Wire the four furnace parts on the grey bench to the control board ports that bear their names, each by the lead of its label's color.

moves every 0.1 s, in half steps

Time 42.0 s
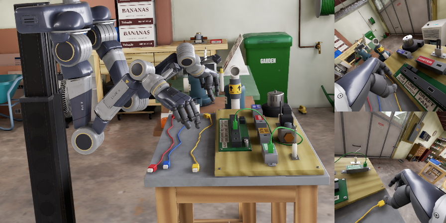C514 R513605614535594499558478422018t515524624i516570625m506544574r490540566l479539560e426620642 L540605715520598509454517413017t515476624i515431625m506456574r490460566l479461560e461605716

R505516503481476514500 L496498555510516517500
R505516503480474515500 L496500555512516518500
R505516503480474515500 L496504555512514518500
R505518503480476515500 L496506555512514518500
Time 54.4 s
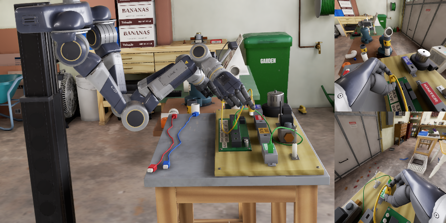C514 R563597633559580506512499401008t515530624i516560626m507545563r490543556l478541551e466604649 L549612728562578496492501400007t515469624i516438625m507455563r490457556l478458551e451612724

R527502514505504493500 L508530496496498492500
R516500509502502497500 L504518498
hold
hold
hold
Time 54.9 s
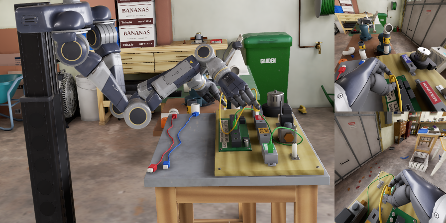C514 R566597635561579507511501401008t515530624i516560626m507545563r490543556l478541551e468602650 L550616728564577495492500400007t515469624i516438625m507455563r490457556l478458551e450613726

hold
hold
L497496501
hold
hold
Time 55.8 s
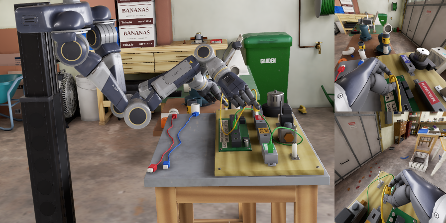C514 R566597635561579507511501401008t515530624i516560626m507545563r490543556l478541551e468603650 L552616727564577496493501400007t515469624i515438625m507455563r490457556l478458551e451613725

L522506489
L525510488
L522512489
L513514492
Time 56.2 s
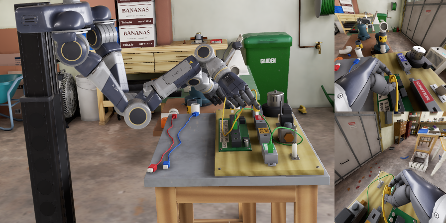C514 R566597635561579507511501401008t515530624i516560626m507545563r490543556l478541551e468603650 L558618724564577496493501400007t515469624i515438625m507455563r490457556l478458551e454611723

L505514496
hold
hold
hold
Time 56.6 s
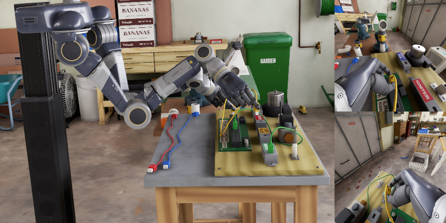C514 R566597635561579507511501401008t515530624i516560626m507545563r490543556l478541551e468603650 L558620724564577496493501400007t515469624i515438625m507455563r490457556l478458551e455611723

L500500500
L500500500501504498500
L499502502
L497506501
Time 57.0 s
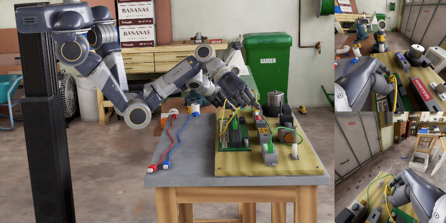C514 R566597635561579507511501401008t515530624i516560626m507545563r490543556l478541551e468603650 L559620724565576496492501400007t515469624i515438625m507455563r490457556l478458551e454611723

L497508501
L497510501
L497510501
L499508502
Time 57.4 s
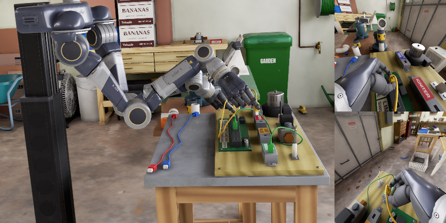C514 R566597635561579507511501401008t515530624i516560626m507545563r490543556l478541551e468602650 L559622724565576495491501400007t515469624i515438625m507455563r490457556l478458551e453611724

Lt501488496i502512496
L499506502501500503500t501485495i502514495
Lt502482494i503517494
Lt502480493i503519493
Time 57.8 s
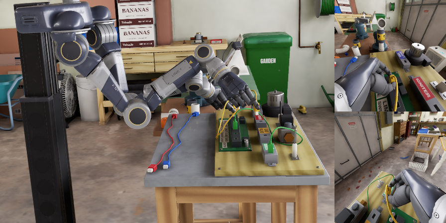C514 R566597635561579507511501401008t515530624i516560626m507545563r490543556l478541551e468602650 L559622724564576496491502400006t515469624i516439624m507455563r490457556l478458551e454611724

Lt502478492i504521492
L496506502t503470487i505528487
L496510502t504468486i506529486
L498514503i504530485
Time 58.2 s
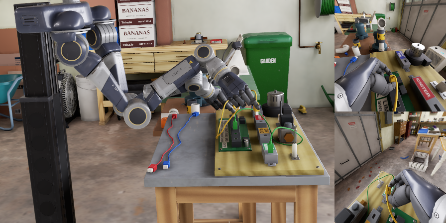C514 R566597635561579507511501401008t515530624i516560626m507545563r490543556l478541551e468602650 L559622724565576496491502400006t515468624i516440624m507455563r490457556l478458551e453611724

L498518503502500501500
L496524502
L498528503
L498530506
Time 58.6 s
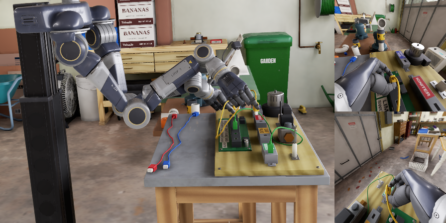C514 R565597635561579507511501401008t515530624i516560626m507545563r490543556l478541551e468602650 L558623723566575496491503400007t515470624i517441624m507455563r490457556l478458551e453612724

L498528506499498504500
hold
hold
hold
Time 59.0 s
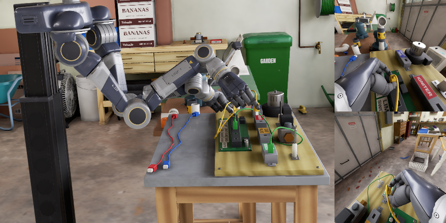C514 R566597635561579507511501401008t515530624i516560626m507545563r490543556l478541551e468602650 L558625724565576496491502400006t517468624i517440624m507455563r490457556l478458551e453612724

L497516505495500504500
L498518506491500503500
L498520506491500503500t501469486i505530484
L498518506491498503500
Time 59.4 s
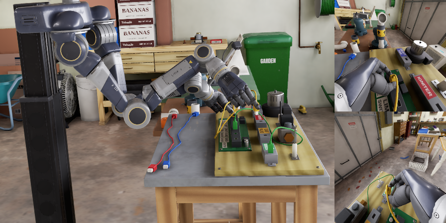C514 R566597635561579507511501401008t515530624i516560626m507545563r490543556l478541551e468602650 L558625724565575491491496400006t517468624i517440624m507455563r490457556l478458551e452612725

L498518506
hold
hold
L498520503499500504500
L498524503
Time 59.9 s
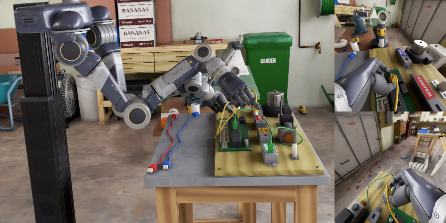C514 R566597635561579507511501401008t515530624i516560626m507545563r490543556l478541551e468602650 L558625724565575490491495401006t517469624i516440624m507455563r490457556l478458551e452612725

Lt499469487i505530485
Lt502468486i505529486
L498516503
L498506503
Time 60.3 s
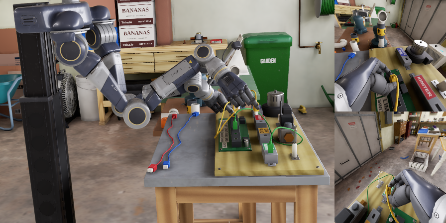C514 R566597635561579507511501401008t515530624i516560626m507545563r490543556l478541551e468602650 L558625724565575490491494401006t517468624i517440624m507455563r490457556l478458551e452612725

L498500503
L498496503
L497496505
hold
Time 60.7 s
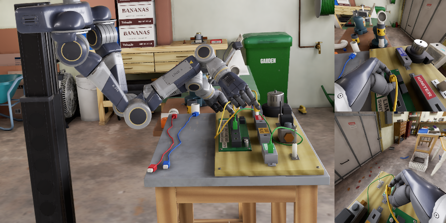C514 R566597635561579507511501401008t515530624i516560626m507545563r490543556l478541551e468603650 L558625724564577490491494401006t516469624i516440624m507455563r490457556l478458551e453612725

hold
Lt501483494i502516494
L496500502t500499500i500501500
Lt500501500i500499500
L496502502t500502500i500497500
L493500503t500503500i500496500
L489494502t499505500i500494500m500500502r500501502l500501501
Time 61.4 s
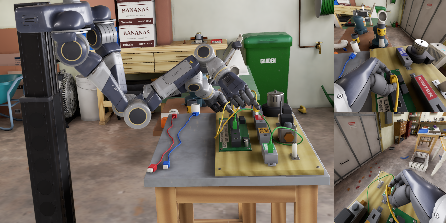C514 R566597635561579507511501401008t515530624i516560626m507545563r490543556l478541551e468603650 L558625724564577490492494401011t517472624i516437625m507455563r490457556l478458551e452612725

L483480503m500501506r500500504l501502505
L476468503i500496500r500501504l500501503
L469456503502500501500t499501500m499500506r500502506l501501505
L464446502503500502500t499500500m499500506r500502505l501501504
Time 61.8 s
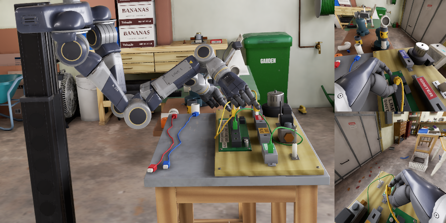C514 R566597635561579507511501401008t515530624i516560626m507545563r490543556l478541551e468603650 L553619725563577490492495401018t516476624i516431625m507456569r490458561l478460555e451613725

R498500503500502500500 L461440504503502502500r500501504l501501504
R498502511500504500500 L458438505503502502500i499500500m500500502
R496506527500508500500 L452440506503500502500m500500502r500500502
R494516540500514500500i502491497 L445446506503500502500l500500501
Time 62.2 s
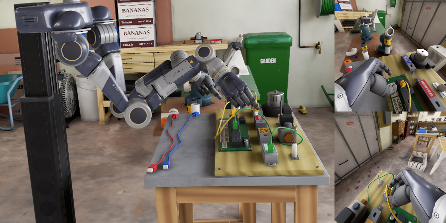C514 R566598637561579505507501400008t515530624i516560626m507545563r490543556l478541551e468602651 L544606726562578492491497400018t515476624i515431625m506457573r490460565l479461559e450613724

R498532549498522499500 L437456507503502502500
R500548553500526500500 L434466508503502502500
R506554545500522500500 L437476507503500502500
R507554532500518500500 L441486505503500502500
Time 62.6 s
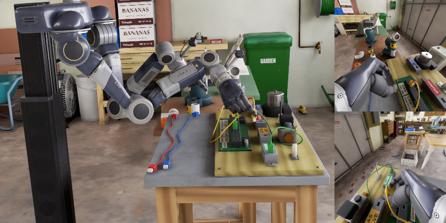C514 R566608647561579495491500400008t515529624i516560625m507545563r490543556l478541551e469600657 L530598727561579493490499401018t515476624i515431625m506457574r490460566l479461560e447614726

R506542519500512500500 L456492504
R503526509500506500500 L472496502
R501512503
L496500499
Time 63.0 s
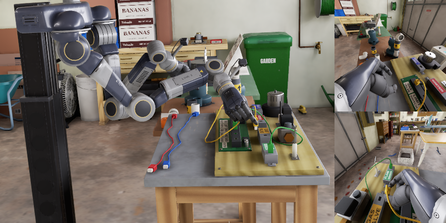C514 R567614650561579491485500401008t515529624i516560625m507545563r490543556l478541551e470599659 L524597728560580494490500401018t515476624i515431625m506457574r490460566l479461560e444615728

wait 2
L497498501
hold
R502498501t501511497i501489496
R509500501t501512497i501488496
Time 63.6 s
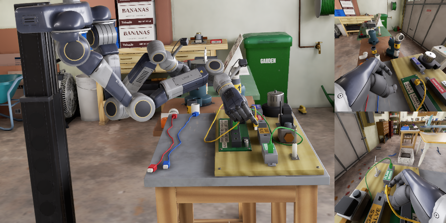C514 R568614650561579491485500401008t515529624i516560625m507545563r490543556l478541551e470599659 L524597728560580494490500401018t515476624i515431625m506457574r490460566l479461560e444615728

R517502504
R523504506
R524508507
R523512506498498499500
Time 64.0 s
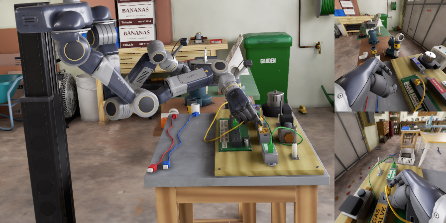C514 R573616651560579491485500401008t515530624i516560625m507545563r490543556l478541551e473595660 L524597728560580494490500401018t515476624i515431625m506457574r490460566l479461560e444615728

R518514505
R511514502
R504508501
hold
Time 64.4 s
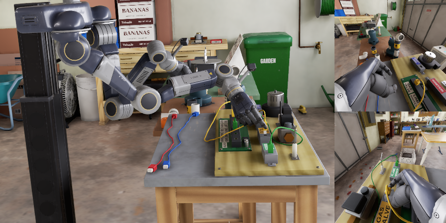C514 R576619652561579491486499401008t515530624i516560625m507545563r490543556l478541551e475593661 L524597728560580494490500401018t515476624i515431625m506457574r490460566l479461560e444615728

hold
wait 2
R497500501
R497504501
R497508501
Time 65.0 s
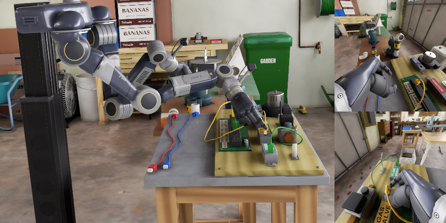C514 R576619652561579491486499401008t515530624i516560625m507545563r490543556l478541551e475593661 L524597728560580494490500401018t515476624i515431625m506457574r490460566l479461560e444615728

R497510501
R497510501
R497508501
R497506498
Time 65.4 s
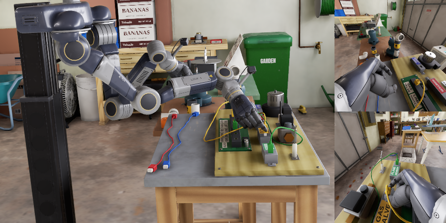C514 R576621652561579491486499401008t515530624i516560625m507545563r490543556l478541551e475594661 L524597728560580494490500401018t515476624i515431625m506457574r490460566l479461560e444615728

Rt501514496i502486495
R498504499t501517495i503483494
R498504499501500503500t501520494i503481493
Rt502522493i504479492
